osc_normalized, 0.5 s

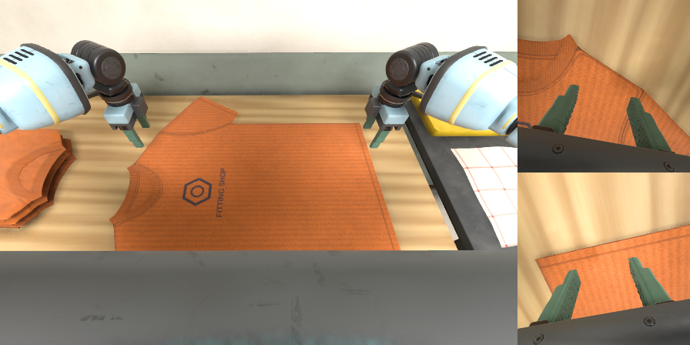R 591 -312 71, -1 0 -100, -100 -1 1, 60. L 589 319 78, 0 1 -100, 100 0 0, 60. Base. Head 0 57. Camera 144 0 572, 54 0 -84, 0 -100 0

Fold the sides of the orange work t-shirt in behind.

[0.013, -0.007, -0.228, 0.000, 0.000, 0.000, -0.10, 0.013, 0.007, -0.231, 0.000, 0.000, 0.000, -0.09, 0.000, 0.000, 0.000, 0.000, 0.000]
